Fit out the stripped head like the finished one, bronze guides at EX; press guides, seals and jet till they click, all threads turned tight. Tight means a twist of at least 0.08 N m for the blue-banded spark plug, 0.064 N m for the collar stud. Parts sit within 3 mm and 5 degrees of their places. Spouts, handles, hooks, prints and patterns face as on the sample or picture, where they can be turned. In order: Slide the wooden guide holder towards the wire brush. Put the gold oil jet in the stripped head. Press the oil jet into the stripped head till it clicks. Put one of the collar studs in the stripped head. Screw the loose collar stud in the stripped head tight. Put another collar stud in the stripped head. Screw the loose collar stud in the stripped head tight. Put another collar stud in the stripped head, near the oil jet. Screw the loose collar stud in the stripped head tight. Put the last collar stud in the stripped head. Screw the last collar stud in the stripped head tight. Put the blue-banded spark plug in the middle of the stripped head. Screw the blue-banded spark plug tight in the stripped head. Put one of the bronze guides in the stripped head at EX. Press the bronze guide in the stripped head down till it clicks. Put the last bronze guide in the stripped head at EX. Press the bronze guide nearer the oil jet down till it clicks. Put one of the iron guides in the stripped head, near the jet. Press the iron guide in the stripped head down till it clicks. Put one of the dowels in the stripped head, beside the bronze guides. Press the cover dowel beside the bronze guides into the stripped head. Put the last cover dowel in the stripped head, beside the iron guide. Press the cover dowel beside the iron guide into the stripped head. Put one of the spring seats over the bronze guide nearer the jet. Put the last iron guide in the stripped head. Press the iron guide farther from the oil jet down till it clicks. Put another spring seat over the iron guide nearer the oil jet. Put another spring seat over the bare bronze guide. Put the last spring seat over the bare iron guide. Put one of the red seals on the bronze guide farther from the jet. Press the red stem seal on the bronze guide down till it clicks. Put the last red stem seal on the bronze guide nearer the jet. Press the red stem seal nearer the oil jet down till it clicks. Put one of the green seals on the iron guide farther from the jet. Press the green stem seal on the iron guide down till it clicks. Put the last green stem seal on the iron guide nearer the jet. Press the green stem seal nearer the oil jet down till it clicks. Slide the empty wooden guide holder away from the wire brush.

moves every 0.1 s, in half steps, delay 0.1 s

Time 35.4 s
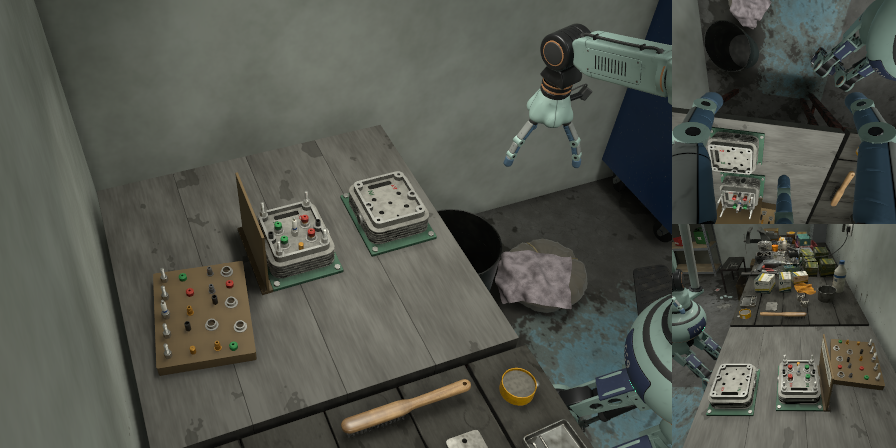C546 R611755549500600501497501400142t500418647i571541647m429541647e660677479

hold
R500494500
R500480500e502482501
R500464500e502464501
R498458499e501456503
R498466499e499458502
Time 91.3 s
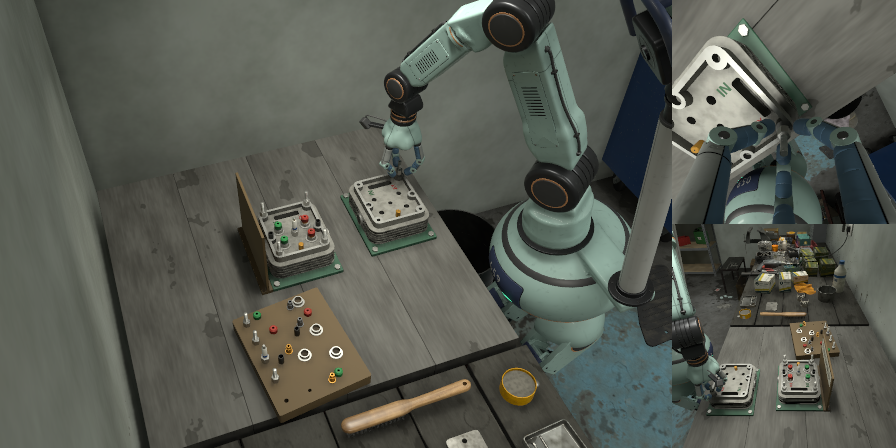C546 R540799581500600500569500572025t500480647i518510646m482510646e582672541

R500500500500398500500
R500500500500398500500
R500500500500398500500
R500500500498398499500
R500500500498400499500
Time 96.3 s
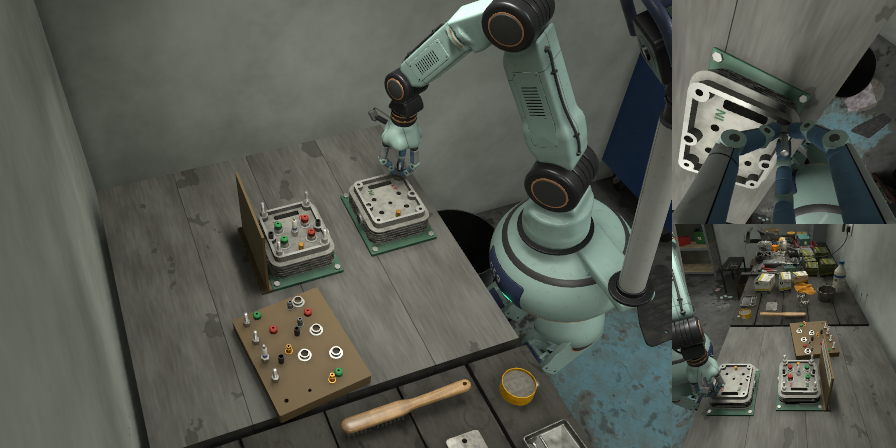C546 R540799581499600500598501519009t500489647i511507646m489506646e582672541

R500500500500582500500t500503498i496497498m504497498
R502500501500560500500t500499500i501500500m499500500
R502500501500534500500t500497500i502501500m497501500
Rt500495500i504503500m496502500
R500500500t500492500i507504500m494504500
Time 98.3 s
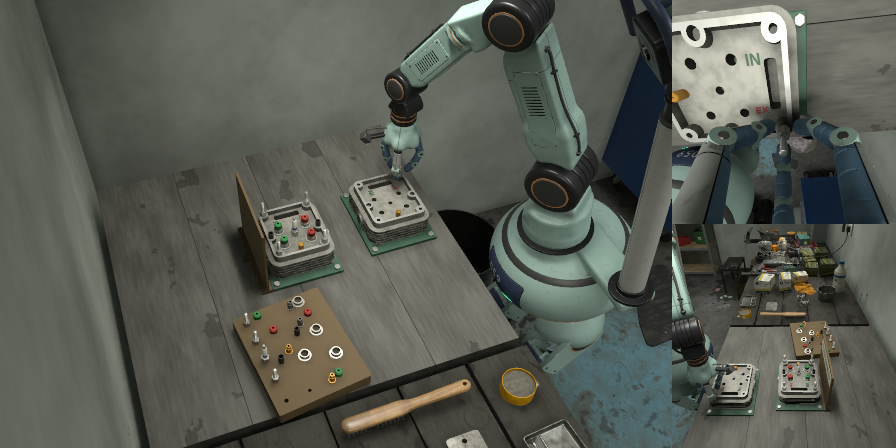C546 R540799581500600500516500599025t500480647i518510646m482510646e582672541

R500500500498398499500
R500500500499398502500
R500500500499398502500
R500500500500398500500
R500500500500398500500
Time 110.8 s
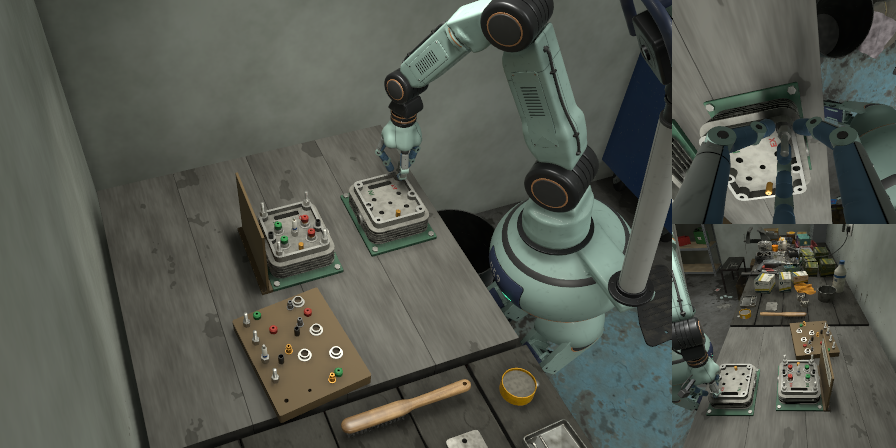C546 R540799581500600500595500470025t500480646i518510646m483510646e581672541

R500500500500400500500
R500500500499398502500
R500500500499398502500
R502500501500398500500
R500500500500398500500
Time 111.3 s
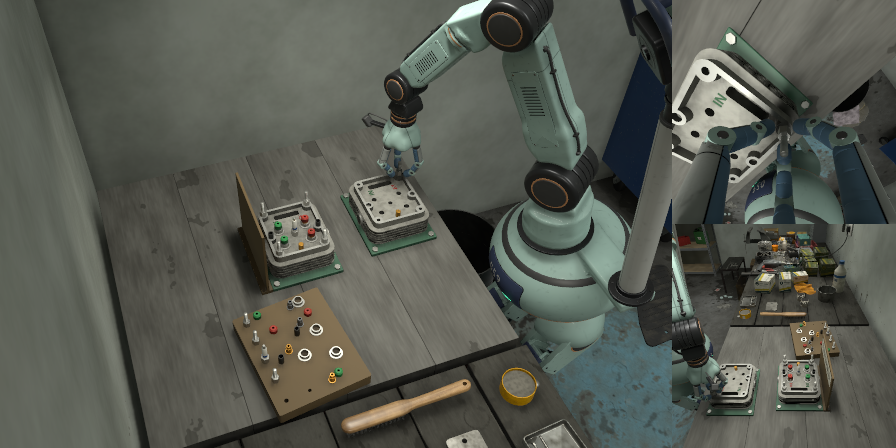C546 R540799581500600500580500561025t500480646i518510647m482510646e581672541

R500500500499400502500
R500500500499400502500
R500500500500400500500
R500500500500398500500
R500500500500398500500
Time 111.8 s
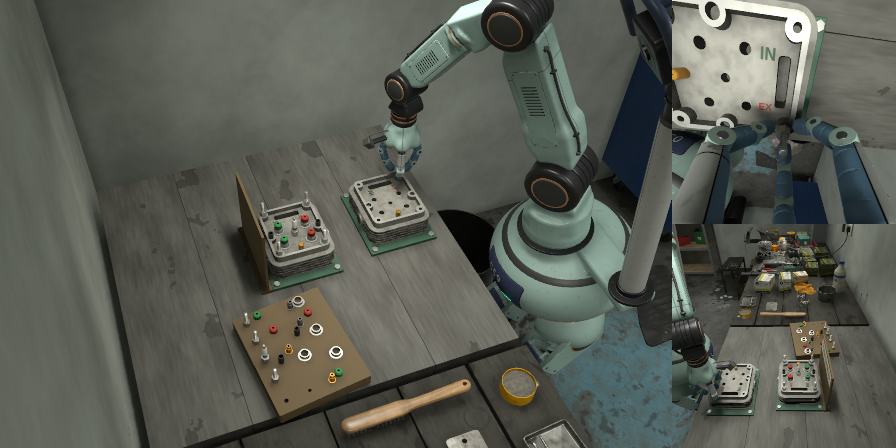C546 R540799581500600500495500600025t500480646i518510647m482510646e582672541

R500500500500400500500
R500500500498400499500
R500500500498398499500
R500500500499398502500
R500500500499398502500
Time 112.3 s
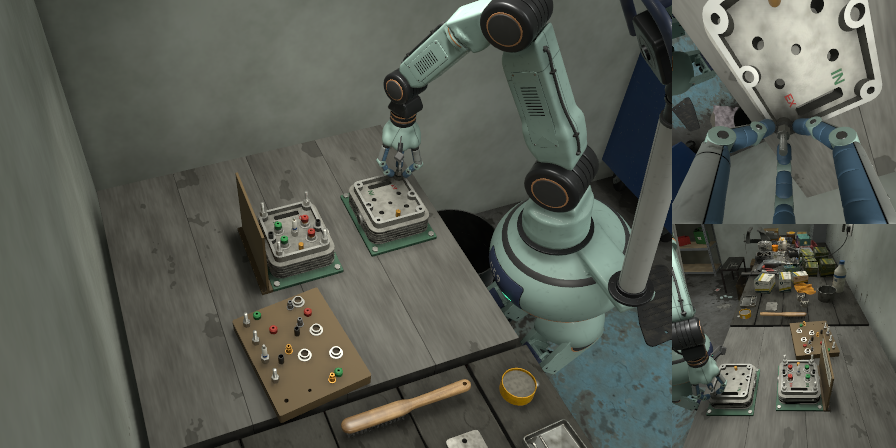C546 R540799581500600500415500553025t500480646i518510647m482510646e581672541

R500500500500400500500
R500500500500398500500
R500500500500398500500
R500500500500400500500
R500500500500398500500
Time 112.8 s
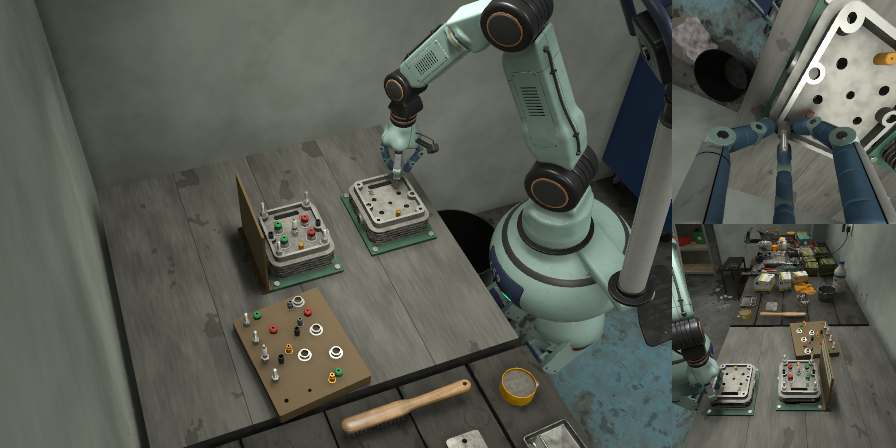C546 R540799581500600500408500460025t500480646i518510647m482510646e581672541

R500500500499398502500
R500500500499400502500
R500500500500404500500t500504500i495498500m504498500
R500500500500422500500
R500500500500446500500i495498500
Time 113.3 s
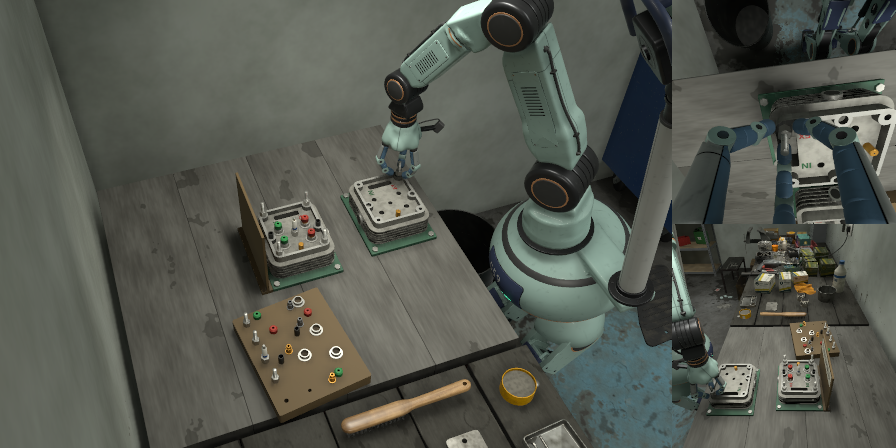C546 R540799581500600500479500402023t500481646i517510647m483510646e582672541

R500500500500472500500t500504501i495497500m504497500
Ri495497500m504497500
Rt500504500i499499499
Rt500506500i500500499m504497500
R500502500500514500500t500505498i492495496m506497497
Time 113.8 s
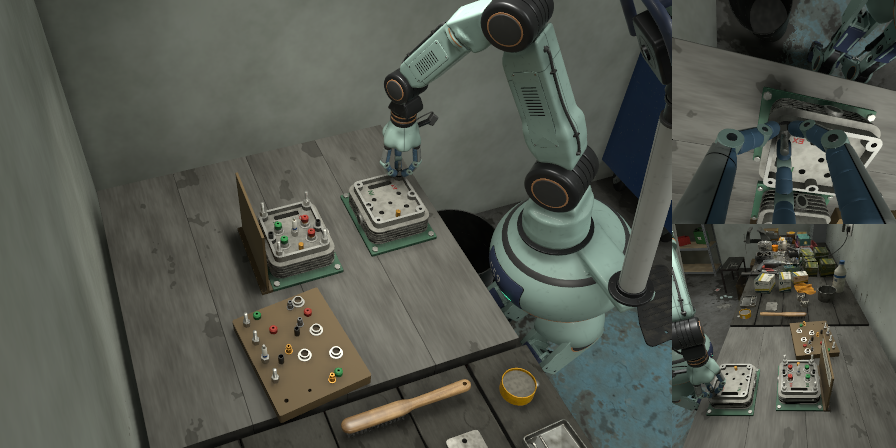C546 R540799581500600500505500400012t500486647i512507648m488507647e582672541

R500502500500554500500t500510495i484491492m512493493
R500500500500590500500t500512493i481489490m515491490
R500500500501604498500t500513492i481489488m516490489
R500500500501606498500t500515492i479488487m518490488
R500500500500604500500t500515491i479488486m519490487
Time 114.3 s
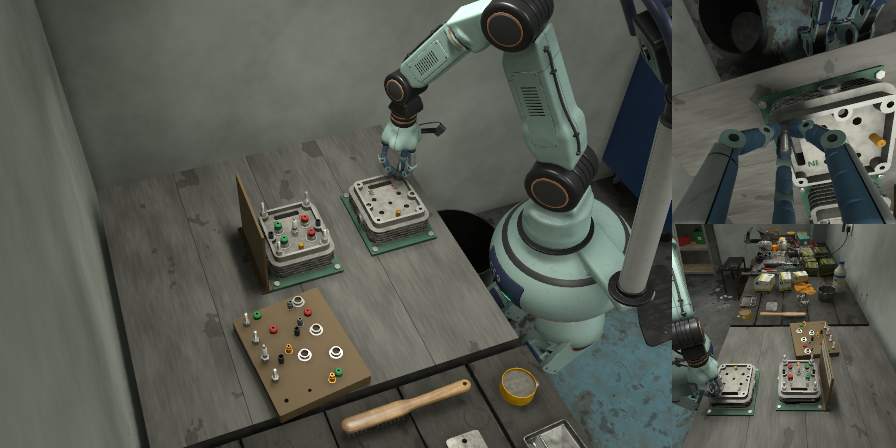C546 R540800581500600500449500414009t500488647i511506647m489506646e581672541

R500500500500604500500
R500500500500606500500
R500500500501606498500
R500500500501606498500
R500500500500606500500
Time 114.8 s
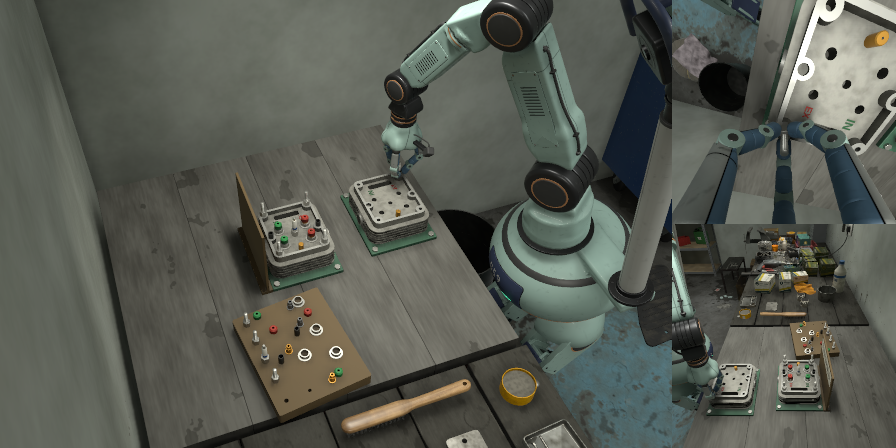C546 R540800581500600500400500496008t500488646i511506647m490506646e581672541

R500500500500606500500
R500500500501606498500
R498500499501604498500
R498500499502604501500
R500500500502606501500
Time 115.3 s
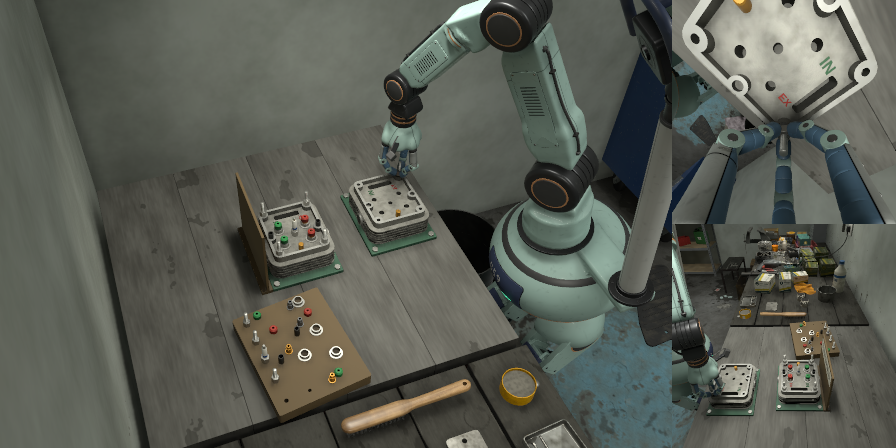C546 R540800581500600500443501582008t500488646i510506646m489505646e581672541

R500500500500606500500
R499500502500606500500
R499500502501606498500
R498500499501606498500
R498500499500606500500
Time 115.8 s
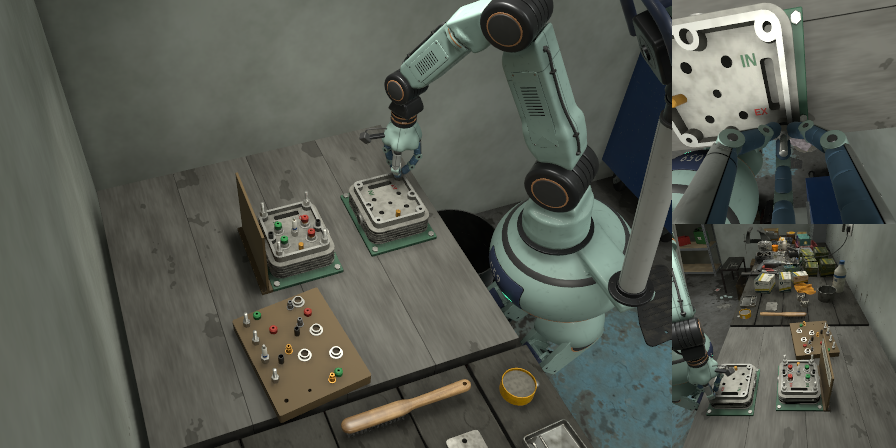C546 R540800581500600500539500592008t500488646i510506646m489505646e581672541

R499500502500606500500i481488487m521491487
R499500502500604500500
R499500502500606500500
R499500502501606498500
R499500502501608498500i478490487m518488487
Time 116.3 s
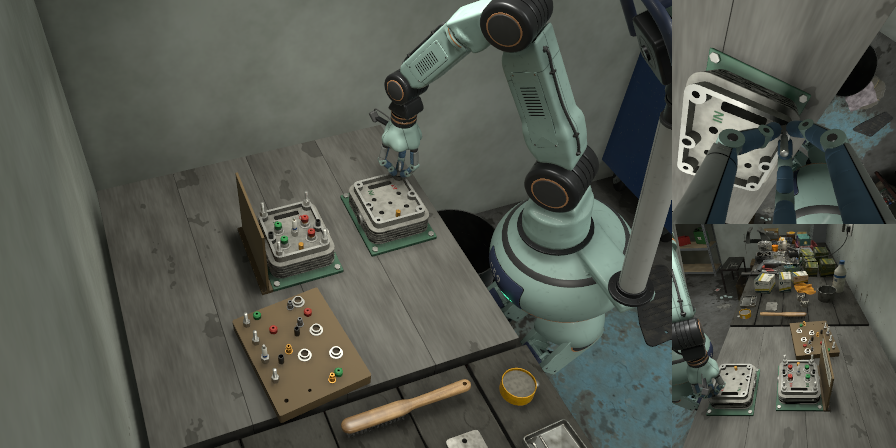C546 R540800581500600500599500517009t500488646i512505647m491508646e581672541

R499500502502594501500i477492487
R501500503500554500500t500515492i476495487m514484488
Rt500510495i481501492m508484492
Rt500511495i481502492m509482491
Rt500512494i478501490m511480489
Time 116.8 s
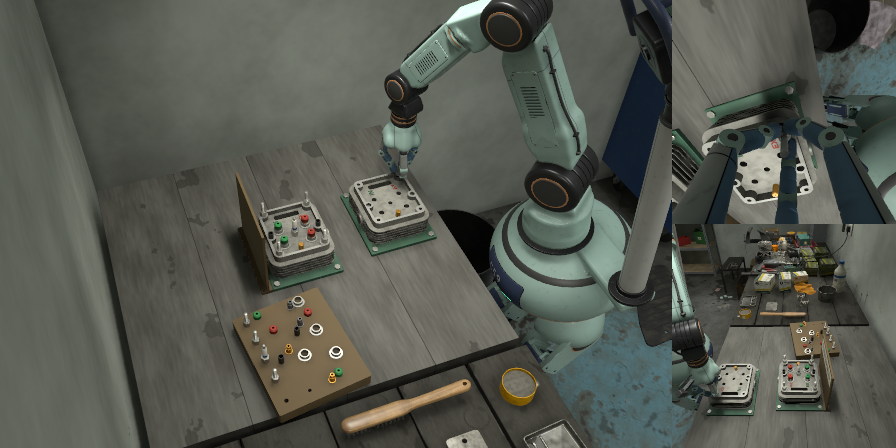C546 R540800581500600500589500454009t500488646i513501646m492512646e581672542

Rt500508496i486497494m510490493
Rt500502499i497500499m503497499
Rt500499500i502500500m499501500
Rt500496500i503502500m497502500
R500500500t500493500i506505500m494502500
Rt500491500i506508500m491501500
Rt500495500i504507500m492499500
Ri501505500m495498500
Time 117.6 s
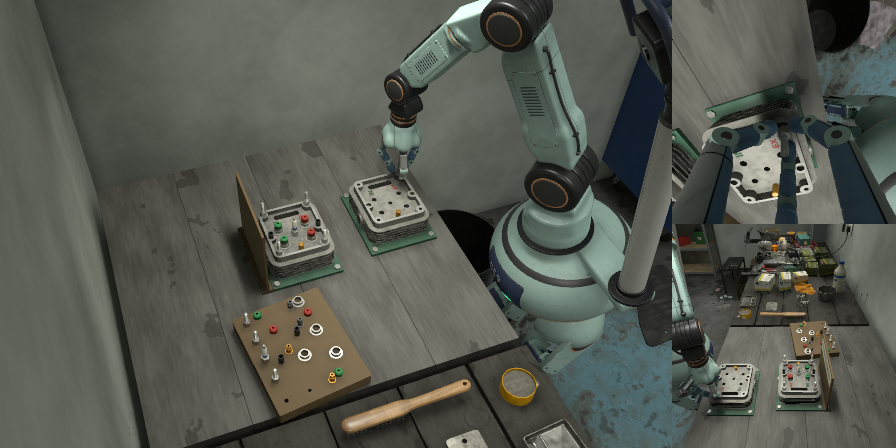C546 R540800581500600500589500455022t500481646i518506647m487514646e581672541

Rm498498500
Ri499501500
Rm500499500
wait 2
R500476500
R498450499500498500500
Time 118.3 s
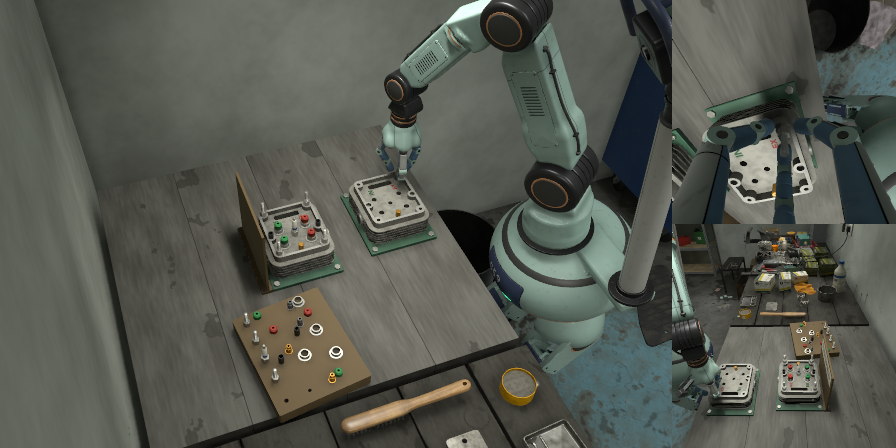C546 R540799581500600500589500455027t500479646i519510647m482511646e581672541

R496442494500484500500
R488446487500468500500
R477456476500462500500
R469466464500462500500
R465476458500462500500
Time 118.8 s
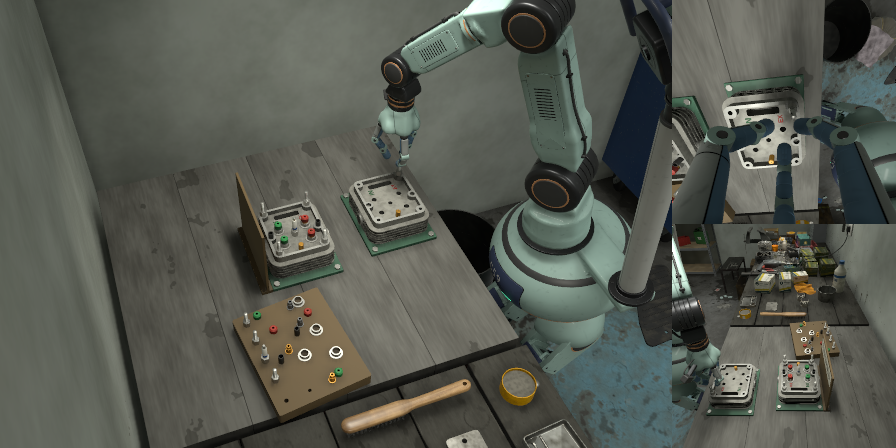C546 R536785577500600500597500476027t500479646i519510647m482511646e589669535

R464482455500462500500
R462486455498462499500
R461490452497462501500
R462490455499462502500
R462490455500462500500
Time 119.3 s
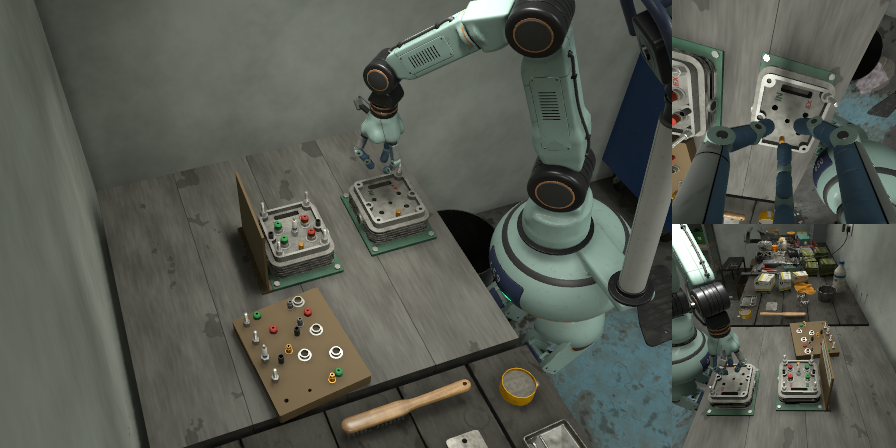C546 R526781564500600500599500513027t500479646i519510647m482511646e589669531

R462490455498462499500
R463492453497462501500
R463490453499462502500
R462490455499462502500
R460490454498462499500
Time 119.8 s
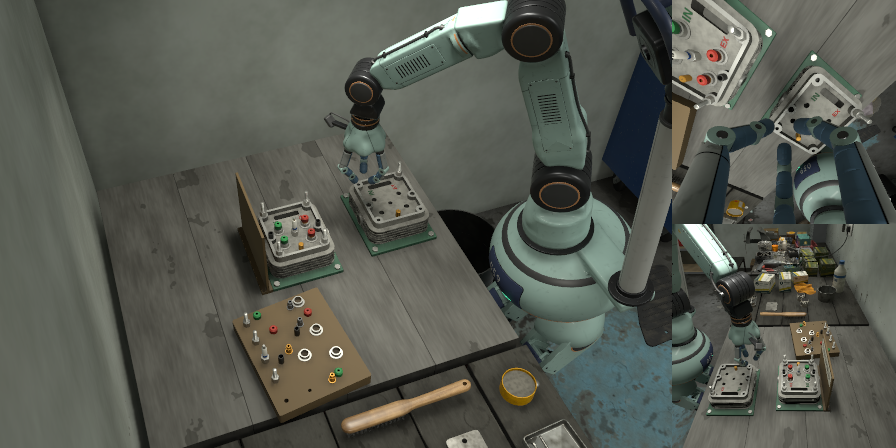C546 R516778551500600500588500548027t500479646i519510647m482511646e586670529

R460490454498462499500
R462490455499462502500
R463490453499460502500
R463492453500460500500
R462492455498462499500
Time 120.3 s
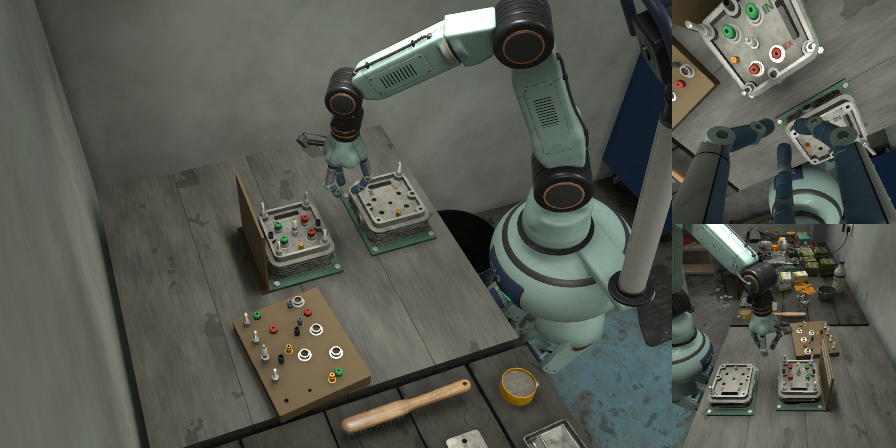C546 R505775538500600500564500577027t500479646i519510647m482511646e581672528

R462490455497462501500
R463490453499462502500
R463490453500462500500
R460490454500462500500
R460490454497462501500
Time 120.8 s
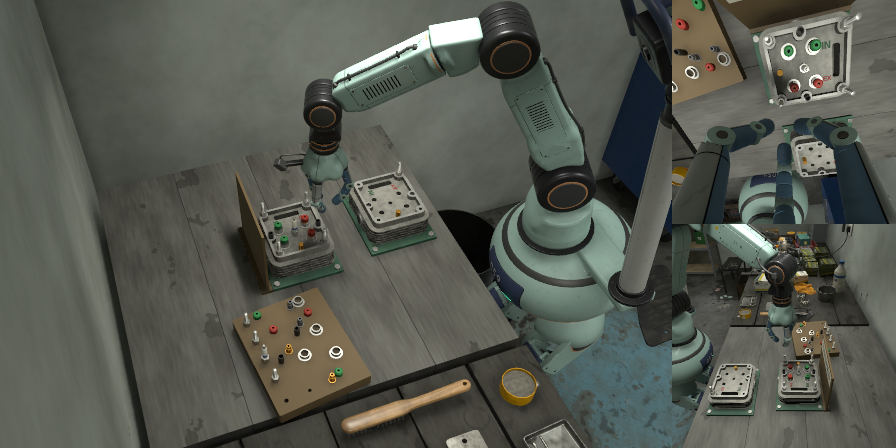C546 R495772525500600501532499595027t500479646i519510647m482511646e574675525

R463492453497462501500
R463490453499462502500
R463490453500462500500
R462492455500462500500
R460492454500462500500
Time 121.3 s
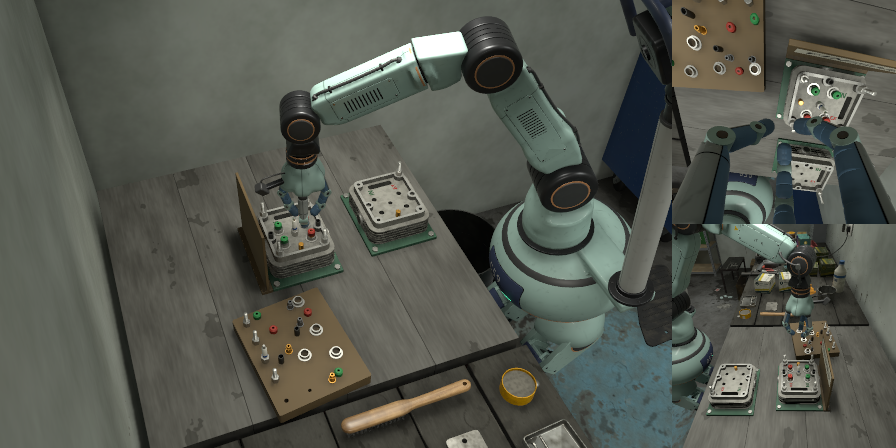C546 R484769512500600500496500600027t500479646i519510647m482511646e567680521

R460490454498462499500
R462490455497462501500
R463494453499462502500
R461496452499462502500
R461502452498462499500
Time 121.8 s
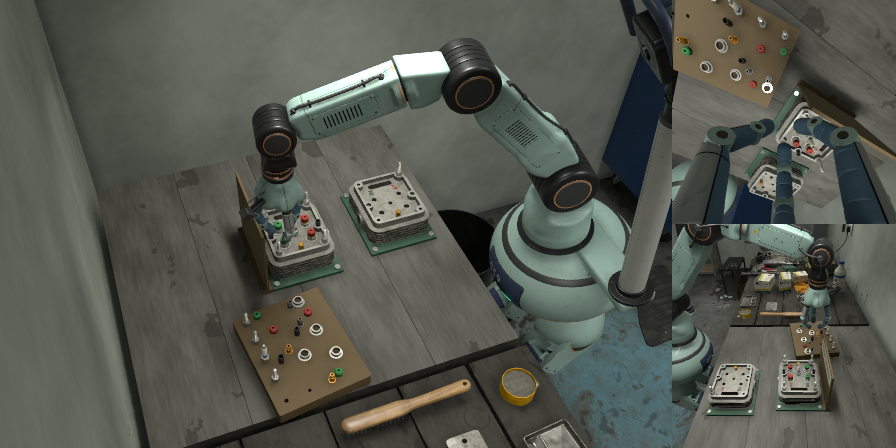C546 R474767499500600500460500592027t500479646i519510647m482511646e558687516

R464510455500462500500
R468524461499462502500
R471538465499462502500
R474544468500462500500
R474546468498462499500
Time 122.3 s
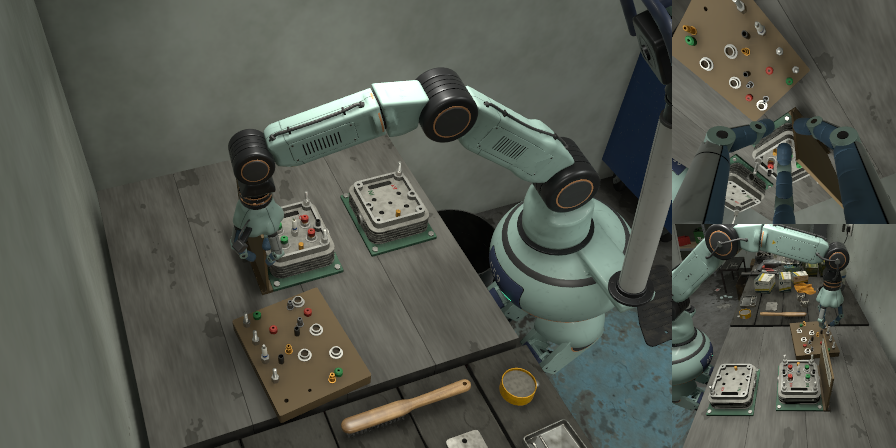C546 R464773488500600500430500571027t500479646i519510647m482511646e548699510

R473548470497462501500
R475546471499462502500
R477548471500460500500
R479550472500462500500
R481554477499462502500
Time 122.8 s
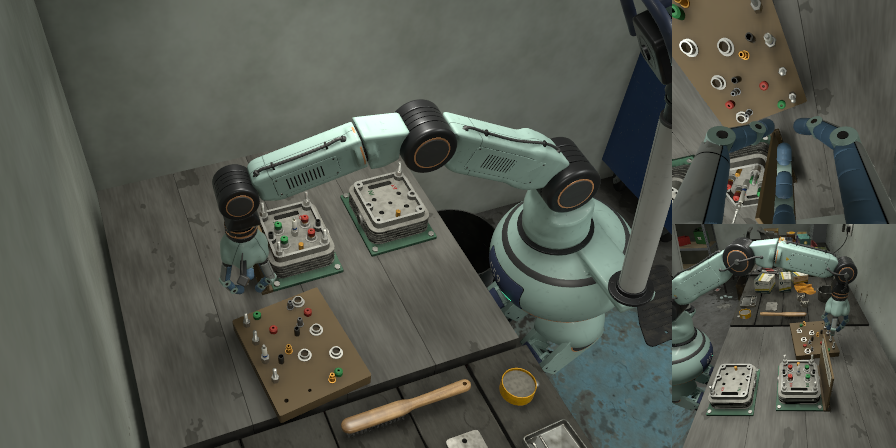C546 R457786480501600500408501540027t500479646i519510647m482511646e540712505

R485550483499466502500
R493532491500478500500
R497510497
hold
hold
